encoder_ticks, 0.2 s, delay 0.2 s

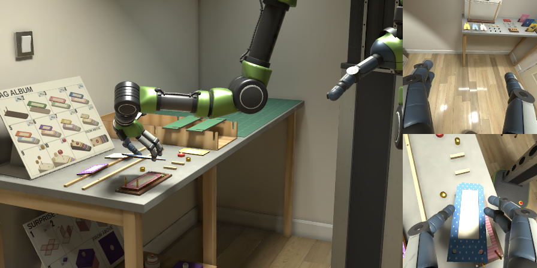R joints 25 10 86 -43 -91 -149, 382 -491 80, -55 -5 -83, -29 95 13, 56, tips 0 -36 146, 12 41 147, -12 33 147. L joints 43 3 142 57 -98 82, 490 418 395, 76 31 -57, 38 -92 1, 126, tips 0 75 145, 12 -74 147, -12 -74 147. Torso joints 696. Base. Camera 1221 942 547, -57 -78 -24, -81 59 0
2337,2161,3032,1555,1012,351,56,0,-36,146,12,41,147,-12,33,147,2535,2078,3660,2692,939,2980,126,0,75,145,12,-74,147,-12,-74,147,696,0,0,2048

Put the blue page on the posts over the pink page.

2211,2170,2921,1436,1057,275,41,0,-28,145,12,41,147,-12,17,143,2535,2078,3660,2693,938,2980,126,0,75,145,12,-74,147,-12,-74,147,696,0,0,2048
